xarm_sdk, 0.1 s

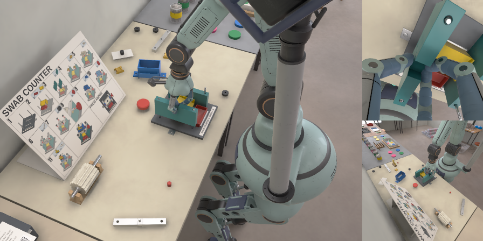R 280 20 97, 2 3 -100, -7 -100 -4, 11, tips 0 -22 146, 7 8 142, -3 8 143. Base. Camera -32 784 1013, 23 -60 -77, -92 -39 2
arm.set_servo_cartesian([280.2, 19.5, 97.2, -178.0, -1.0, -3.8])
arm.set_gripper_position(68)
arm.move_thumb(0.0, -21.8, 145.7)
arm.move_index(7.2, 7.7, 141.6)
arm.move_middle(-2.9, 8.0, 143.3)
base.move(0.0, 0.0, 0.0)

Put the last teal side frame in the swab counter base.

arm.set_servo_cartesian([279.8, 19.5, 77.6, -177.9, -1.1, -3.9])
arm.set_gripper_position(122)
arm.move_thumb(0.0, 8.4, 127.8)
arm.move_index(-15.9, -9.6, 120.8)
arm.move_middle(23.7, -13.5, 115.2)
